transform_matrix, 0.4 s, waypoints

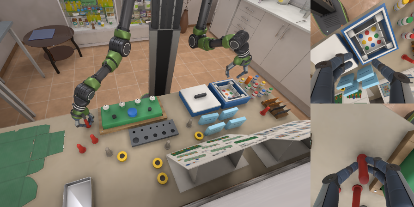R 583 -549 35, 0 0 -100, -68 73 0, 13, tips 0 -16 144, 12 15 146, -12 13 146. L 397 389 218, 0 0 -100, 37 93 0, 44, tips 0 31 145, 12 -30 147, -12 -30 147. Base. Camera 1077 -209 814, -62 9 -78, 9 99 4
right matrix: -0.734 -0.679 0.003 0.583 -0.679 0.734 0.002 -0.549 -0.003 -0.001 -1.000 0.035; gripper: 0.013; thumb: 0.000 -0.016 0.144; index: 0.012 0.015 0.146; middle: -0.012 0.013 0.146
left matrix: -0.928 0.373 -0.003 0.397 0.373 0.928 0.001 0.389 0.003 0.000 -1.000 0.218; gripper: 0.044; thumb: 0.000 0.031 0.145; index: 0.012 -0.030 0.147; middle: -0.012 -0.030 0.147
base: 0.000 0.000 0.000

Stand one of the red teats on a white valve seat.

right matrix: -0.734 -0.679 0.003 0.546 -0.679 0.734 0.002 -0.451 -0.003 -0.001 -1.000 0.146; gripper: 0.000; thumb: 0.000 -0.007 0.142; index: 0.012 0.006 0.143; middle: -0.012 0.008 0.144
left matrix: -0.928 0.373 -0.003 0.397 0.373 0.928 0.001 0.389 0.003 -0.001 -1.000 0.218; index: 0.012 -0.031 0.147; middle: -0.012 -0.031 0.147
